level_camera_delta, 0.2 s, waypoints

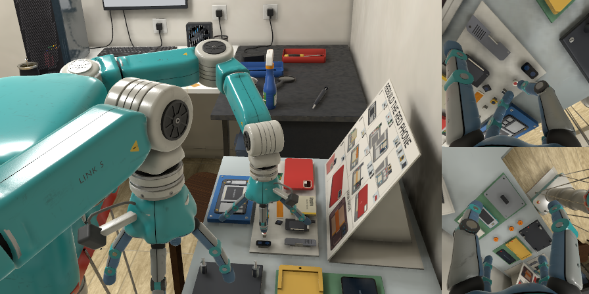R -83 401 456, 0 100 0, 2 0 100, 126, tips 0 -73 123, 72 0 123, 0 72 123, -72 0 123. L 66 646 892, 0 100 0, -14 0 -99, 13, tips 0 13 123, 95 0 110, 0 -13 123, -95 0 110. Base. Camera 687, -2 45 89, 100 5 0

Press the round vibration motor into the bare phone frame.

R500500499 L500514500500499500501t500500500i502500499m500500500r498500499 B500500500
